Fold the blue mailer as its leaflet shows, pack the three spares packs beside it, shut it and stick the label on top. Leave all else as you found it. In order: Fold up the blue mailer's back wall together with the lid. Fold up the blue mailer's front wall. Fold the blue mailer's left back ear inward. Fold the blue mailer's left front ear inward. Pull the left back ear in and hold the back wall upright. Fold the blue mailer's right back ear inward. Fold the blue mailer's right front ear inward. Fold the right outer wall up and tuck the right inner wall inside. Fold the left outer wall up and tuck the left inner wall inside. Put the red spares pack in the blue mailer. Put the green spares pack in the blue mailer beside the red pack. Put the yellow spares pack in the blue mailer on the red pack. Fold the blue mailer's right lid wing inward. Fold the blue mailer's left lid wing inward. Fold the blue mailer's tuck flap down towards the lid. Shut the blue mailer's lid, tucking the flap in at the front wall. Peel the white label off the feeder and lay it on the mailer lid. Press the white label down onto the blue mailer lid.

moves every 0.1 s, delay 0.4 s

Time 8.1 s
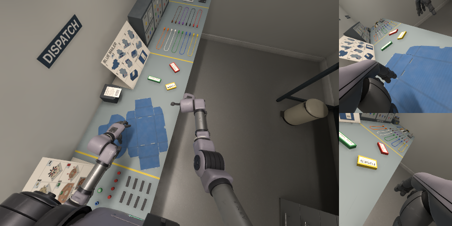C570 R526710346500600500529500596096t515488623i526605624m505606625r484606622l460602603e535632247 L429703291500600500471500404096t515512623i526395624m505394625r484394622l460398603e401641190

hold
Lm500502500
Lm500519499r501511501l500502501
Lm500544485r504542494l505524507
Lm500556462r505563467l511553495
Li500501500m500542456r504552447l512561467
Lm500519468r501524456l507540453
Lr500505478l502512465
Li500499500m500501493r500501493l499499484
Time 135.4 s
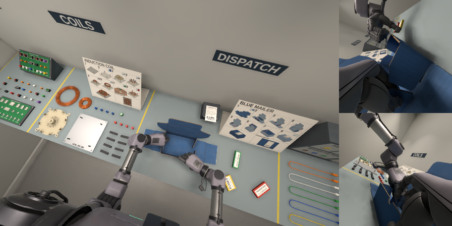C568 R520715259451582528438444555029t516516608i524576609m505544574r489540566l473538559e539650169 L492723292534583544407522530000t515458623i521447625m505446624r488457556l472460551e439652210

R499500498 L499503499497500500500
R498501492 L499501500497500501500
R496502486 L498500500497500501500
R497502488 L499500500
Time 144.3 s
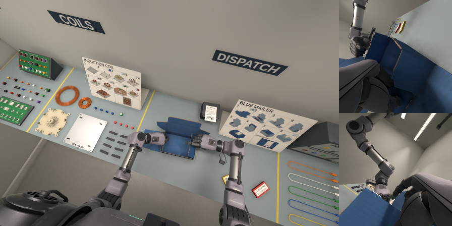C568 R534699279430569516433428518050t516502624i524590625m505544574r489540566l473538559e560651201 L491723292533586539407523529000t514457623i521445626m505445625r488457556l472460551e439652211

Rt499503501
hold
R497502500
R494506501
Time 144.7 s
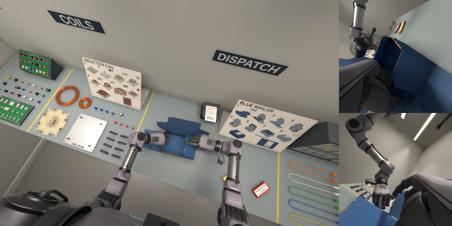C568 R533699279429569518434427518049t515503624i524590625m505544574r489540566l473538559e560651201 L491723292533586539407523529000t514457623i521445626m505445625r488457556l472460551e439652211

R491509501
R491509501t500501500
R494508500t501499500
R497507500t501497500
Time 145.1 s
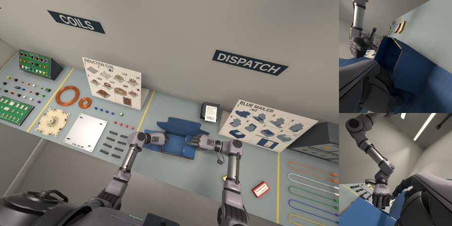C568 R532700279429569518434427518048t514504625i524590625m505544574r489540566l473538559e559651202 L491723292533586539407523529000t514457623i521445626m505445625r488457556l472460551e439652211

R498507500
Rt501496499
Rt501495499
hold
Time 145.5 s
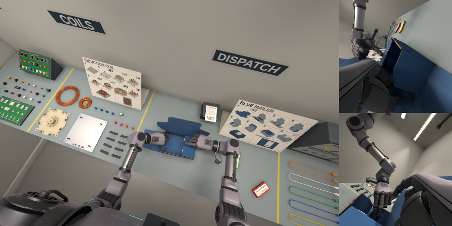C568 R530703280429568518434427518045t514507625i524590625m505544574r489540566l473538559e558651203 L491723292533586539407523529000t514457623i521445626m505445625r488457556l472460551e439652211

R501500499t501495500
R505494498t501495500
R511487497t501495500
R517485496t501496500
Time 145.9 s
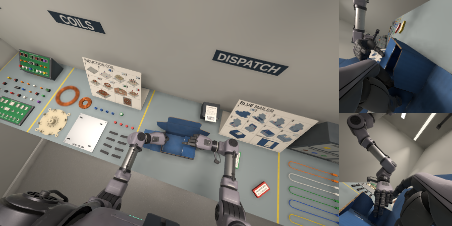C568 R529704280429568518434427518046t515506624i524590625m505544574r489540566l473538559e558651204 L491723292533586539407523529000t514457623i521445626m505445625r488457556l472460551e439652211

R523487494
R531491492
R537495491
R541498489500501500500
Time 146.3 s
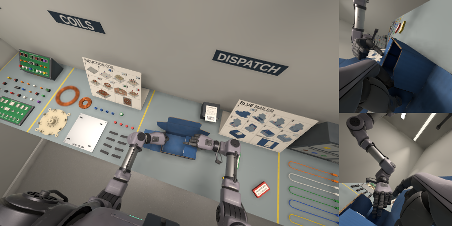C568 R533700280429568518434427518049t515503624i524590625m505544574r489540566l473538559e561651201 L491723292533586539407523529000t514457623i521445626m505445625r488457556l472460551e439652211

R542499486500503500500t499501500
R545502480499506500500t499502500
R546503476499509499500
R547504473500510499500
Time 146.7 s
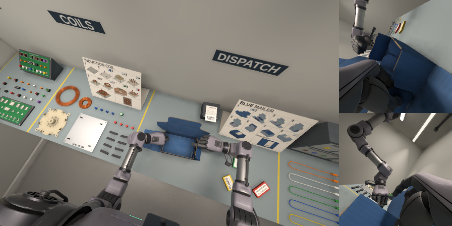C568 R546697276429568518434427518051t516501624i524590625m505544574r489540566l473538559e572649199 L491723292533586539407523529000t514457623i521445626m505445625r488457556l472460551e439652211

R545504475500509499500
R528503485500506499500
R509501495
hold
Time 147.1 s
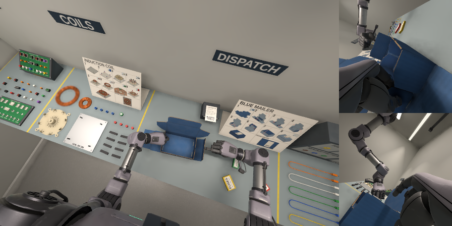C568 R565698268432569524436428525050t515502624i524590625m505544574r489540566l473538559e586643189 L491723292533586539407523529000t514457623i521445626m505445625r488457556l472460551e439652211

hold
Lt504472486
hold
hold
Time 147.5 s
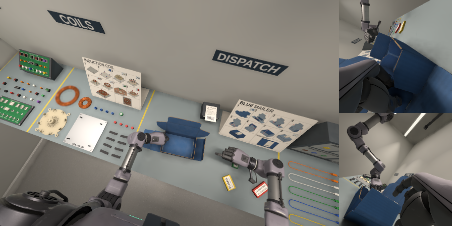C568 R575699263434570529437428530049t515503624i524590625m505544574r489540566l473538559e590640186 L491723292533586539407523529000t514457623i521445626m505445625r488457556l472460551e439652211

Rt500499500i500502500m500500504r500500501
Rt500494501i501507501m500503521r500498513l500498506
Rt500489500i501512500m500524542r500507537l500501527
Rt500487499i501512499m500555545r497544553l496525546
Ri501508498m500553529r495561542l489557540
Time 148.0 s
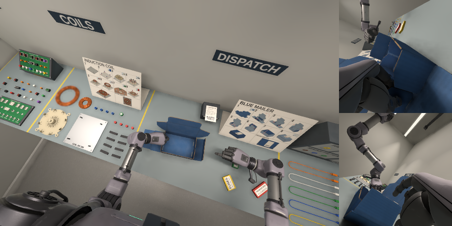C568 R575699263434570529437428529050t515503624i524591625m505544575r489540566l473538559e590640186 L491723292533586539407523529000t514457623i521446626m505445625r488457556l472460551e439652211

Rm500538510r496553519l488560518
Rm500517500r498524502l492538499
Ri500501500m500508500r499513498l497516494
Rm500504499l498507496
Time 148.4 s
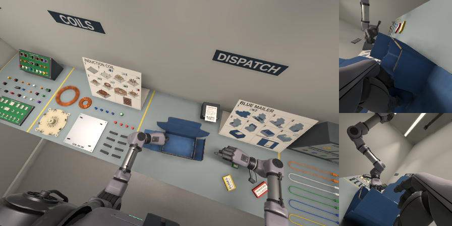C568 R575699263434570529437428529096t515489623i526604625m505594626r486586623l466574611e590640186 L491723292533586539407523529000t514457623i521446626m505445625r488457556l472460551e439652211

hold
hold
Rr500501500
hold
